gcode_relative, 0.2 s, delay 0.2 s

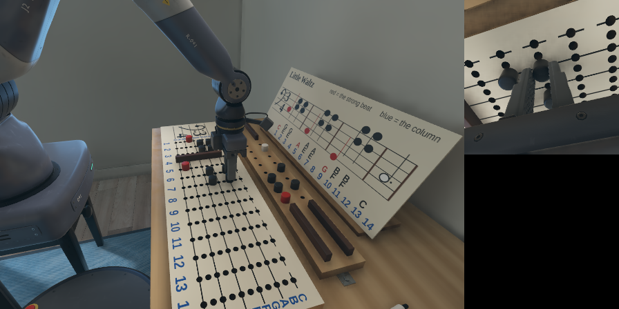R 505 17 27, 0 0 -100, -2 -100 0, 19. Base. Camera 359 -481 383, 25 83 -50, 96 -28 1

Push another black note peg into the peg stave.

G91 G1 X0.4 Y-0.2 Z-2.4 A0.0 B0.0 C0.0 S0.0
